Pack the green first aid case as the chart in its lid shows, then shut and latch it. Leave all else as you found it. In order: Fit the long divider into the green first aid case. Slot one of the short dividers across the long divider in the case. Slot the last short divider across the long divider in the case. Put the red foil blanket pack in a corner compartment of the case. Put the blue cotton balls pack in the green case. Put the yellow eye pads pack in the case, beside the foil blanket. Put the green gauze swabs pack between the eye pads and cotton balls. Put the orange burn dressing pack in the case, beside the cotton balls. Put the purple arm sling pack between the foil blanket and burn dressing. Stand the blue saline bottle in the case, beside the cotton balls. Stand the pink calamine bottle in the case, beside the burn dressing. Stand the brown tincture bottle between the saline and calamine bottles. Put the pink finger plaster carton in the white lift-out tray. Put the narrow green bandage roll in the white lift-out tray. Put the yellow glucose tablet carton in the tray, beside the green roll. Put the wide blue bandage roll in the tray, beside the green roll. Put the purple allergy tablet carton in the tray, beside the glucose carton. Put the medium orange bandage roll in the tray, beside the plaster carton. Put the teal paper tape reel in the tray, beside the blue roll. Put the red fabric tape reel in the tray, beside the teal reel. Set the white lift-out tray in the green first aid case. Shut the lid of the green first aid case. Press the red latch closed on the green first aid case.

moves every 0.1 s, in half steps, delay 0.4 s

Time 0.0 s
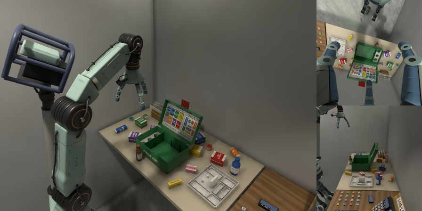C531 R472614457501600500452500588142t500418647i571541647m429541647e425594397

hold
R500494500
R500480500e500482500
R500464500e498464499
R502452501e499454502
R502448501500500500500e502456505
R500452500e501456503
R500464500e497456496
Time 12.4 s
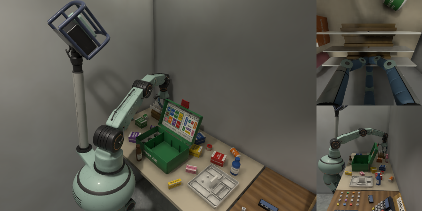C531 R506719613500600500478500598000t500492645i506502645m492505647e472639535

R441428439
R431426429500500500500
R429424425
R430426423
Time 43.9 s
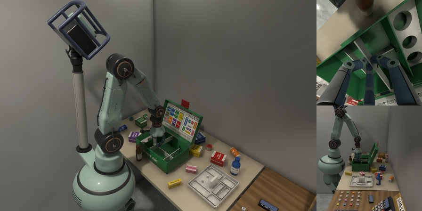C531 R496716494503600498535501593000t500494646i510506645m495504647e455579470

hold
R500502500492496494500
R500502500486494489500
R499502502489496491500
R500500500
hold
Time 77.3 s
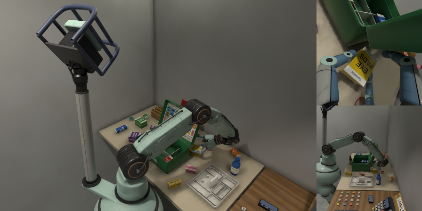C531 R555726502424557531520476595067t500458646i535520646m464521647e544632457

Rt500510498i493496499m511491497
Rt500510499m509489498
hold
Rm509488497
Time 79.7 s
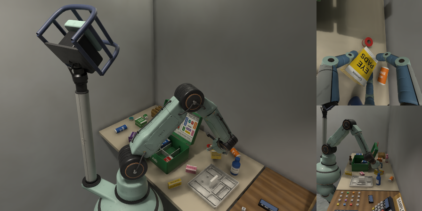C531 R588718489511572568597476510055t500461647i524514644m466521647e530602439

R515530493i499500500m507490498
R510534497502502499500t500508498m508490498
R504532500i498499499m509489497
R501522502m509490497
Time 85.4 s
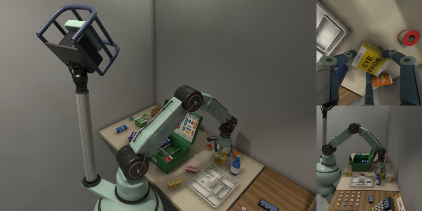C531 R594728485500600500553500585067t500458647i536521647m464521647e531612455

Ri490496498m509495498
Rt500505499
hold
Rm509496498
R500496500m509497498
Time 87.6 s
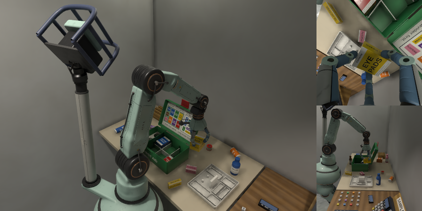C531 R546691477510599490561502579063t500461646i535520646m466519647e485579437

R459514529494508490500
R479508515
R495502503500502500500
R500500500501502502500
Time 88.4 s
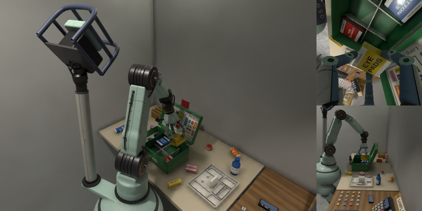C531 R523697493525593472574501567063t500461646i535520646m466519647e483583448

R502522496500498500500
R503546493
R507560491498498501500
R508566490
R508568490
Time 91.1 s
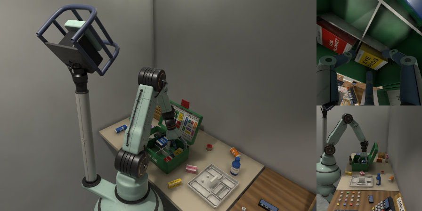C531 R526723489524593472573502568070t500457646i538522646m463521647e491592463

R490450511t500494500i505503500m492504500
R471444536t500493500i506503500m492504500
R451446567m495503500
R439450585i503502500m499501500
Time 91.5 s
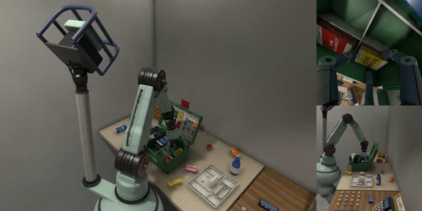C531 R525721490524593472573502568071t500457646i538522646m462522647e490591462

R433454594
R430456598t500499501
R429460599
R429468599
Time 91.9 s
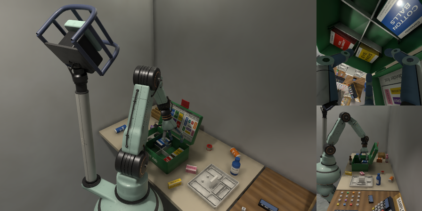C531 R516709502524593472573501568085t500450646i543525646m455525647e484589461

R428476602503502501500
R430492601511512503500
R428506602519522508500
R430520598524528509500
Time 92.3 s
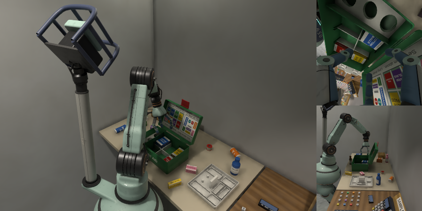C531 R500700524524593472573502568086t500449647i544525646m456526647e479594470

R430530598525530511500
R431536600525532511500
R433540599524532513500
R438540591522530513500
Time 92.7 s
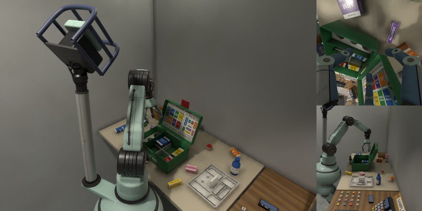C531 R484701547517596480582497557086t500449647i544526646m456525647e474602481

R443538581519528512500
R459538560515520510500
R479536536510512505500
R493522516
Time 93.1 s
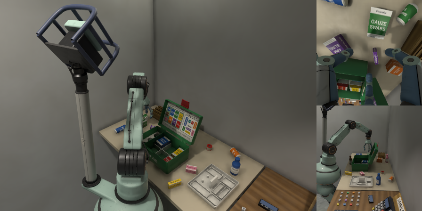C531 R471708566507599491592497538086t500449647i544526646m456525647e471612489

hold
R502500499
hold
hold
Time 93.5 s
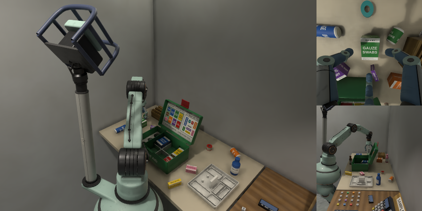C531 R462715577501600499597500525086t500449647i544526646m456525647e468622496

hold
R499518503501502502500
R499534503
R499542503
R499542503i500499500
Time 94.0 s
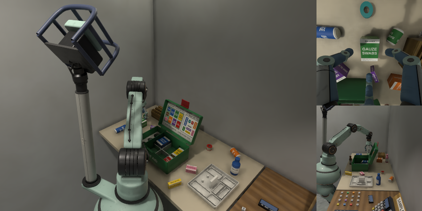C531 R463715577501600500597499525086t500449647i544526646m456525647e468622496

R501538502t500504500i495497500m505497500
R500532500t500503500i498499500m502499500
R500518500t500504500i495497500m505497500
Rt500500499i501500500m500500499
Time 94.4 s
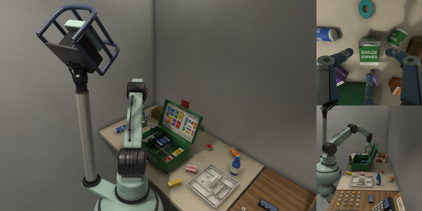C531 R462722578500600500597500525086t500449647i544526646m456525647e468625498

Rm499500500
Rt500505500i496498500m504498500
Rt500505500
Rt500505500
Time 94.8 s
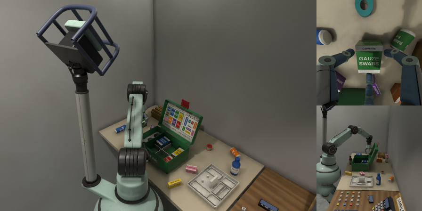C531 R462728578500600500597500525078t500453647i540523647m459523647e468628499

Rt500505500i496498500m504498500
Rt500505500i496497500m504497500
Rt500505500i496497500m504497500
Rt500502500i497498500m503498500
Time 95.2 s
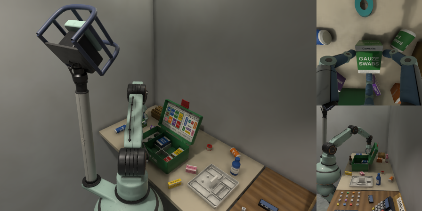C531 R462728578500600500597500525071t500456647i538522647m462522647e468628499

Rt500505499i493496498m507496498
Rt500507499i491494498m509495498
Rt500507498
Ri492495498
Rm507497498
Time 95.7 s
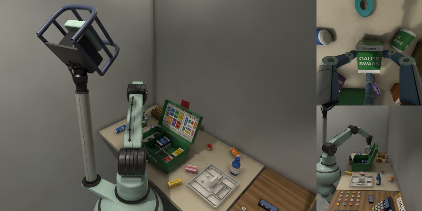C531 R462728578500600500597500525066t500459647i536521647m464520647e468628499

hold
R500496500
R499476498
R497454490500504500500
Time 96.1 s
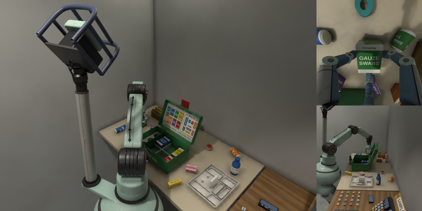C531 R462728578500600500597500525063t500460646i534520646m466519646e468628499

R489440469500516500500i493494498m505496499
R481434446500530500500
R475428424500542500500
R478430408498548501500
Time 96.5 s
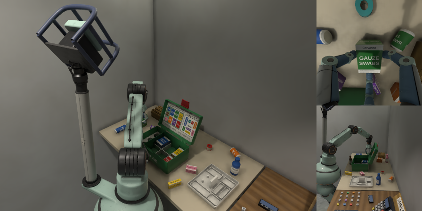C531 R462725578500600500597500524063t500460646i534521646m467520646e468624498

R500438400498554501500
R526448396497558499500
R558466402497558499500
R580482412498554501500
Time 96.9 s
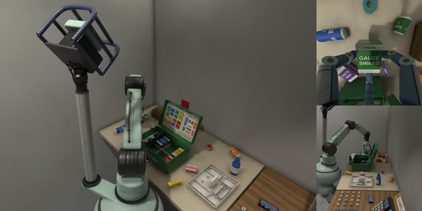C531 R458710565500600501600500499063t500460646i534520646m467519646e467606484

R592492417498552501500i494493498
R596496419499550498500
R594496420499550498500
R594496420497550499500
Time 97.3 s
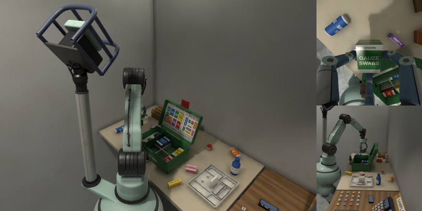C531 R464701545500600501593501462063t500460646i534520646m467519646e471593470

R598496418497552499500
R595496422499548498500
R589496428499546498500
R583496432499544498500
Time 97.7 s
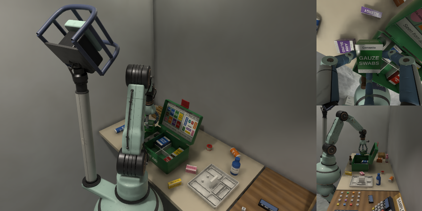C531 R487699524500600502567501426063t500460646i535520646m467519646e479584452

R564498447499532498500
R546498463499522498500
R522500482497512499500
R507500496
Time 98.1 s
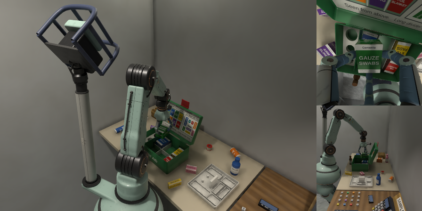C531 R507698507500600502536502407063t500460646i535520646m467519646e482580443

hold
R500500500
hold
hold
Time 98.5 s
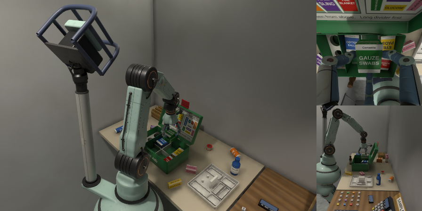C531 R515698500500600501522501403063t500460646i535520646m467519646e482580441

R502524499502500499500
R502552499503502498500i493493498m504497499
R502566499
R501570502
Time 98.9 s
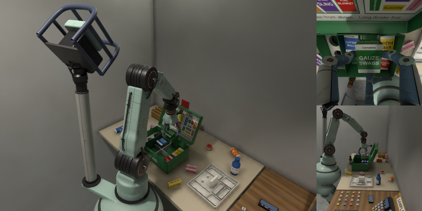C531 R515698500500600501522501403063t500460646i535520646m467519646e482580441

R502574503
R501574502
R503564501
R503550501
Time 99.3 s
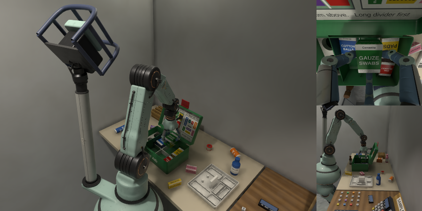C531 R515709500501600502522502402063t500460646i535519646m467519646e485582446

R501528502
hold
R499500498m503497500
hold
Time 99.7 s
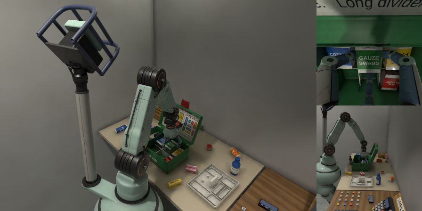C531 R516724501501600502522502402063t500460646i535519646m467519646e491588457

R500500500t500505499i495495499m502497500
Rt500502500i498498500m501499500
Rt500499500i501500500m499501500
Rt500497500i503502500m497502500
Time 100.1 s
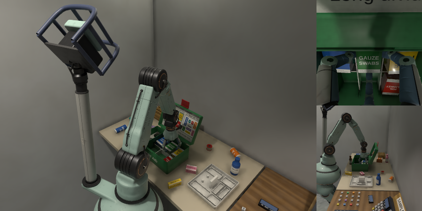C531 R516727501501600502522502402063t500460646i534519646m466519646e492590459

Rt500497500
hold
hold
Rm498501500
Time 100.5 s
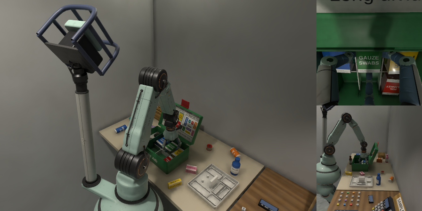C531 R516727501501600502522502402067t500457646i536520646m465520647e492590459

Ri501501500
Rm498501500
Rm499501500
hold
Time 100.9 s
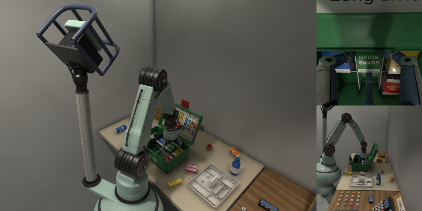C531 R516727501501600502522502402070t500456647i538521646m464521646e492590459

hold
R498474501
R489448502
R458434504
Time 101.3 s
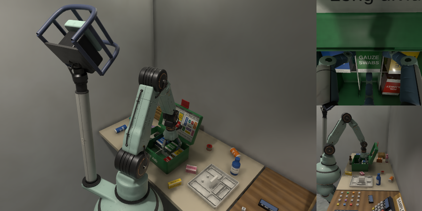C531 R516727501501600502522502402072t500456647i538522646m462522646e492590459

R427432507
R407434509
R407444509
R424456509
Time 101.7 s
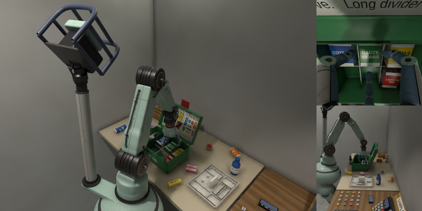C531 R512717501501600502522502402072t500456647i538522646m462522646e487585453

R448470506
R472486503
hold
hold
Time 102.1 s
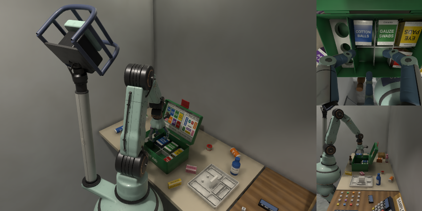C531 R495706503502600503522502402072t500456647i538522646m462522646e480581444

R501500502500500500500
hold
R500500500
hold
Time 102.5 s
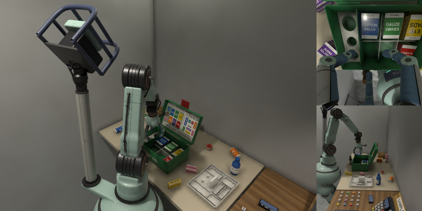C531 R489703504501600502522502402072t500456647i538522646m462522646e477579441

B501503497
B502508492
B503514486
B504519481
B505524475
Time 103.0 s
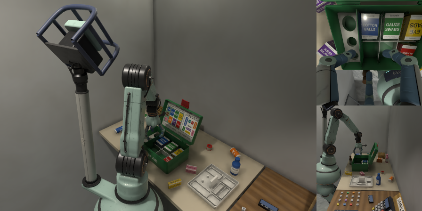C531 R489703504501600502522502402072t500456647i538522646m462522646e477579441

B506527471
B507530468
B508533466
B509535464
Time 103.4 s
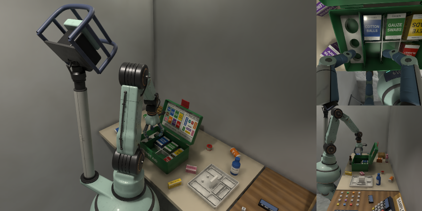C531 R488703508502600502516502401072t500456647i538522646m462522646e472579446

B509535463
B509535464
B508533465
B508532466
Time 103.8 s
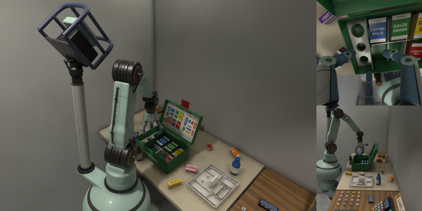C531 R486703514502600502507502400072t500456647i538522646m462522646e466579453

B507529470
B506526473
B505522477
B504517482
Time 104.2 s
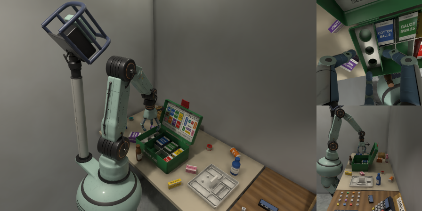C531 R485703523502600502496502400072t500456647i538522646m462522646e458579464

B503512487
B501507493
hold
hold
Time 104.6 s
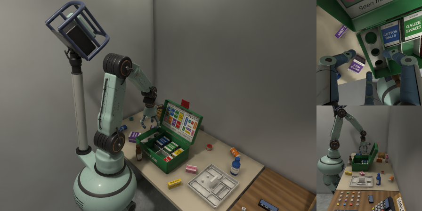C531 R484703529502600502488502401072t500456647i538522646m462522646e453579473

hold
hold
hold
hold
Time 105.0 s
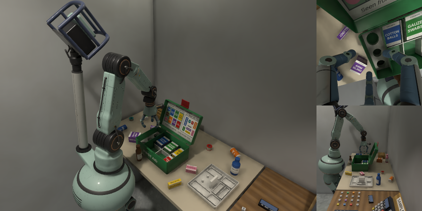C531 R484703530502600502486502401072t500456647i538522646m462522646e451579476

hold
R493490522498490499500t500489500i509506500m490506500
R485480547494476498500t500482500i516509500m484509500
R477472574490462497500
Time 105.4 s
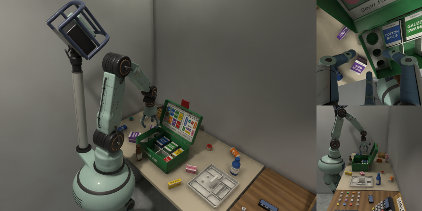C531 R484703530502600502486502401072t500456647i538522646m462522646e451579476

R477466594488452496500i509505500
R490464609485444496500
R509466614482440496500
R534476611481438498500
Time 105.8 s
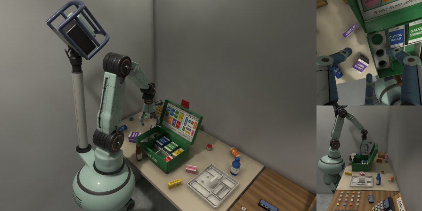C531 R481699540504600498503498400102t500440647i551529647m449529647e451581480

R556484606482438501500
R574494597482442504500
R585500586482444504500
R596514569478440505500
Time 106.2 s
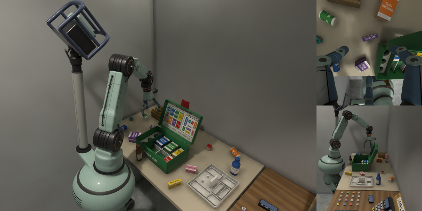C531 R482692561509599489540486410108t500438647i554531647m446531646e453586493

R598528544477436507500
R590550500475434509500
R574566454475438509500
R559568432478446508500
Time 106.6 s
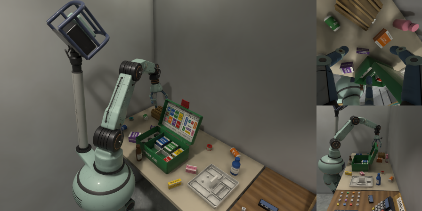C531 R501692582514596477580475445108t500438647i554531647m446531646e463607518

R543562432481456508500
R529554451487470507500
R515544471492484504500
R507522488
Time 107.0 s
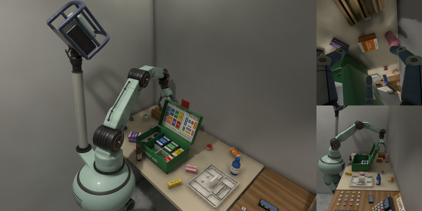C531 R518705576520592467597476492108t500438647i554531647m446531646e470616523

hold
R500500500
hold
hold
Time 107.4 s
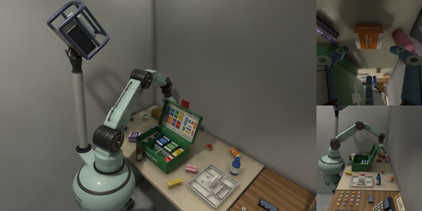C531 R523714568523590464597479508108t500438647i554531647m446531646e473617522

hold
R498516499
R498532499502502501500
R500542497
R501542496t500503500i499500500m501499500
R502538494t500502500i498499500m502499500
